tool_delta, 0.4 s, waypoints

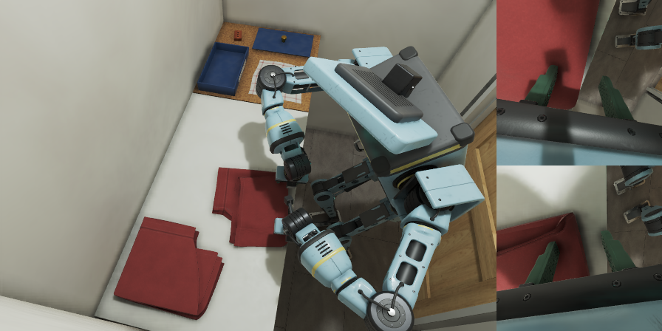R 157 1038 569, -2 96 27, 100 4 -8, 60. L 142 1037 370, -2 97 24, 100 4 -9, 59. Base. Camera 1059, 0 85 52, 100 0 0

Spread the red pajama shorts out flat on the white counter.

R500501502499500500499 L499501501499500500499 B491501503
